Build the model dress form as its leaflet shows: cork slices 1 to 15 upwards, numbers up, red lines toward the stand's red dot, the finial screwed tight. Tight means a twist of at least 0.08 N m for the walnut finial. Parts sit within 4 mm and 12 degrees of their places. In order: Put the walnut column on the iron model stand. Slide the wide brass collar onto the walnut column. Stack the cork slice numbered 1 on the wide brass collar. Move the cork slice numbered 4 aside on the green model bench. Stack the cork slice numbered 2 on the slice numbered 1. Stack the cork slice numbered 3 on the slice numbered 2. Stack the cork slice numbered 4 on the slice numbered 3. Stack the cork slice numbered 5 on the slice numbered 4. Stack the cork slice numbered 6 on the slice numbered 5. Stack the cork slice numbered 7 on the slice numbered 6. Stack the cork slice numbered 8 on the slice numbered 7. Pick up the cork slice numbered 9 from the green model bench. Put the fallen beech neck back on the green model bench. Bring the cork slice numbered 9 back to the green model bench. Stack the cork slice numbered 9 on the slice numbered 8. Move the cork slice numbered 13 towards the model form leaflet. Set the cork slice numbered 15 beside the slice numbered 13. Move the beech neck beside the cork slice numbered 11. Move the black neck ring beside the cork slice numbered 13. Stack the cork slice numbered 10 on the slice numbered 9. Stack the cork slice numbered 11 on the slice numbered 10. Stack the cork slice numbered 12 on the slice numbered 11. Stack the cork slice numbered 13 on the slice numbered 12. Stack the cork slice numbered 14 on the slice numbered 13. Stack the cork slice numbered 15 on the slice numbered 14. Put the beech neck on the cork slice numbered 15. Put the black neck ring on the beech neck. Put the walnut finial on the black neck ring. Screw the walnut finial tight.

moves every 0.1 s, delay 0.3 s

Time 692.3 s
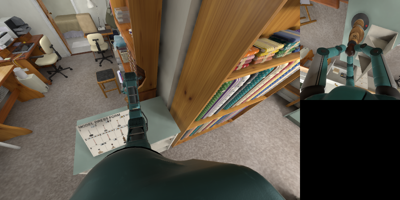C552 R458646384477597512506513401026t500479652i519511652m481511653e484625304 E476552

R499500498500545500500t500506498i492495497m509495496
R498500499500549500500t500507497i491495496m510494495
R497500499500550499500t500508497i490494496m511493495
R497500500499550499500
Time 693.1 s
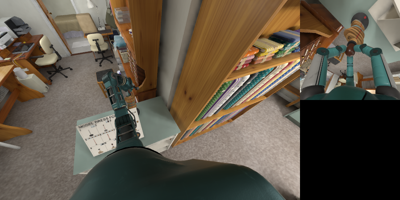C552 R458647384499597526413512452023t500480652i517510651m483510652e469620304 E476552

R499500502499525500500
R499500501500521501500t500505498i494496497m507496497
R500500501500509501500t500501499i498499499m502499499
R500500501499496500500t500499500i501500500m499500500
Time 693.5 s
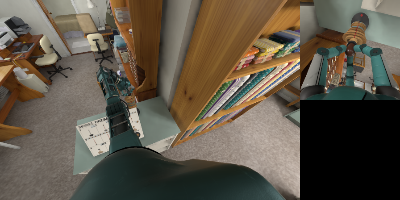C552 R458647384514596523401513503023t500480652i517510651m483510652e462604312 E476552

R500500500499482500500t500499500m499501500
R501500499500473500500t500498500i501501500m498501500
R502500499500466500500t500498500i502501500m497502500
R502500499500458500500
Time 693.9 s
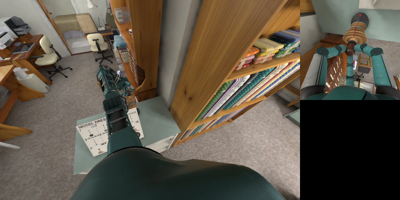C552 R458646384515597521401513509026t500479652i519511652m482510652e460597315 E476552

R503501499500452500500
R503501500501451500500t500499500
R503500500501450500500t500499500m499501500
R502500501500450500500t500499500i501501500
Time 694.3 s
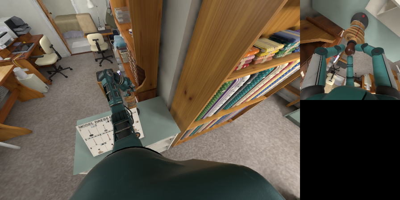C552 R458647384501597525411512456031t500476652i521512652m479512652e466615307 E476552

R502500501500450500500t500499500
R502500501500450500500
R501500501501460501500t500504500i497498500m504498500
hold
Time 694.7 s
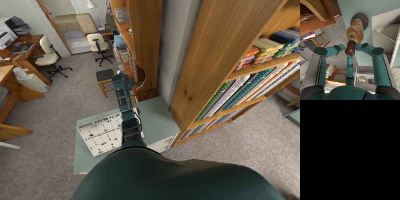C552 R458647384484597519464513408033t500475652i521512652m478513652e476625302 E476552

R500500500500497501500
R500500500499503500500t500501500i499500500
R499500499499511500500t500503499i496498498m505497498
R499500499500526500500t500504498i495497497m506496497
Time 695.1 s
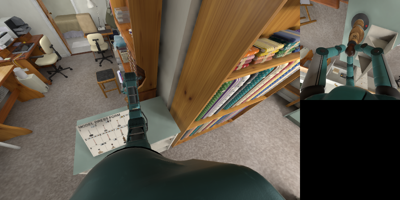C552 R458646384477597512507514401027t500479652i519511652m481511652e483625303 E476552

R499501498500539500500i496497498
R499500499500547500500i495497498
R498500499500550500500t500504498i494497498m506496497
R498500499500550499500t500505498i493496497m508495496
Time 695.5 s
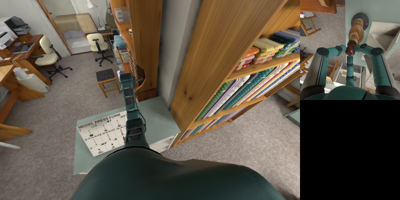C552 R458647384480597517481513403024t500480651i518510651m482510652e481626302 E476552

R498500500499550499500t500506498i492495497m509495496
R498500501499550500500t500507497i491495496m510494495
R498500501500545500500t500507497
R498500501500535499500
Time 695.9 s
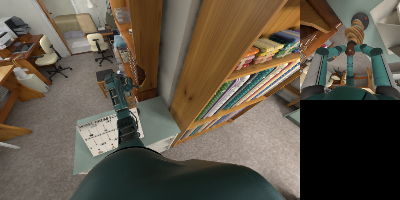C552 R458647384496597526421513440023t500480651i517510651m483510651e471622303 E476552

R499500501500528500500
R499500501500525500500
R499499501500519500500t500504499i495497498m506497498
R500499501500507500500t500501500i499499500m501499500
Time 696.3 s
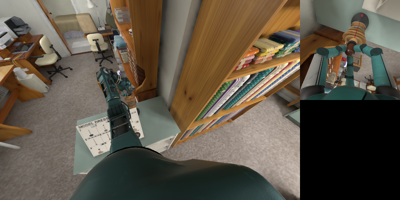C552 R458647384512597523401513495023t500480651i517510651m483510651e463607311 E476552

R501500500500499501500t500499500i501500500m499500500
R501500500i501501500m498501500
R500500500500499500500t500498499
Ri501501500
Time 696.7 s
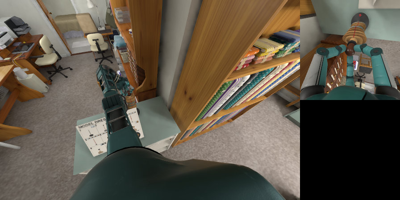C552 R458646384516597521402513515025t500479652i518510651m483510652e460595316 E476552

Rt500499500
R500501500500495500500
R501501500500484500500
R501500499500474500500
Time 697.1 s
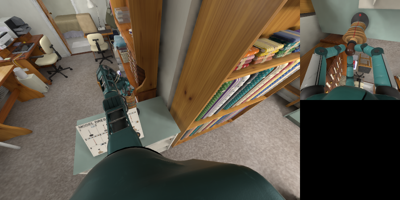C552 R458646384515597521402513513028t500477651i520511651m481511652e460596315 E476552

R502500498500465500500
R502500499500457500500
R503500499500452500500
R503500500501451500500t500499500m498501500
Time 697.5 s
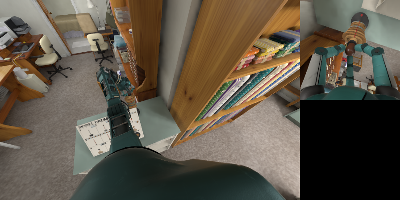C552 R458646384509597524402512486029t500477651i520512651m481511652e463606311 E476552

R503500500501450500500t500498501i501501501
R502500501500450500500i502501501m498501501
R502500501500450500500m498501501
R502500502500450500500t500499500
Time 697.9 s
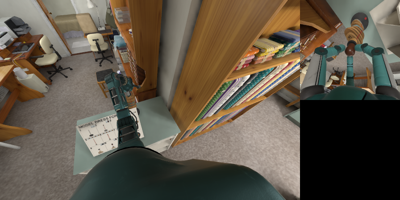C552 R458647384491597524434512426030t500477652i520512651m480511652e471622303 E476552

R501500502501462501500t500505500i496498500m504498500
Rt500505500
R500500499500498501500t500502500i498499500m502499500
R500500499500503500500t500502499i496498498m505497498
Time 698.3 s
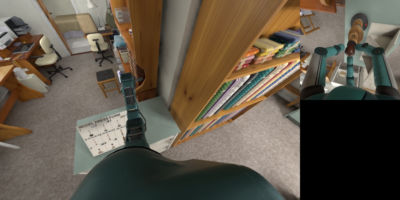C552 R458646385478597513500513401033t500475652i521512652m478513653e482626303 E476552

R499500499500513500500t500505497i492495496m509495496
R499500499499528500500t500504498i494496497m507496497
R499500499499540500500t500504498i494497497
R498500499500547500500t500506498i493496497m508496496
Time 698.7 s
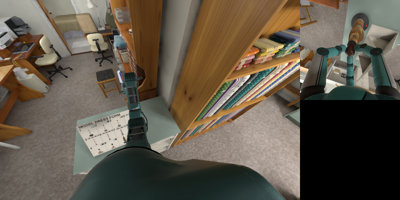C552 R458647384477597512504513401025t500479652i518510652m481511652e484625303 E476552

R497500499500550500500t500507497m509494495
R497500500500551499500t500508497i492495497m511494495
R498500501500550499500i491495496m510494495
R498500501500551499500
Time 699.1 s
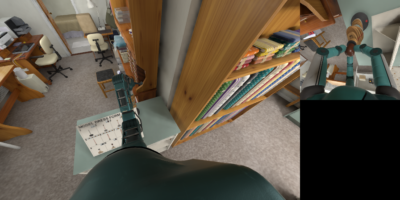C552 R458647384487596523447512416023t500480652i517510651m482510652e477626302 E476552

R499500501500545499500t500509496
R499499501499535500500i491494496
R499499501499528500500
R499500502500525500500
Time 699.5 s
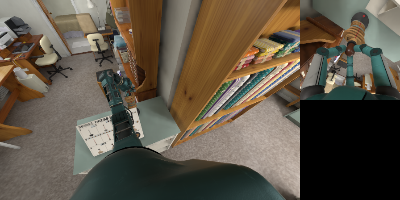C552 R458647384506596526405513473023t500480652i517510651m483510651e466615307 E476552

R500499501500519500500t500505498i495496498m505497498
R500499500500507500500t500501500i499500500m501500500
R501500500500493500500t500499500i501500500m499501500
R501500500500480501500t500498500i501501500m498501500
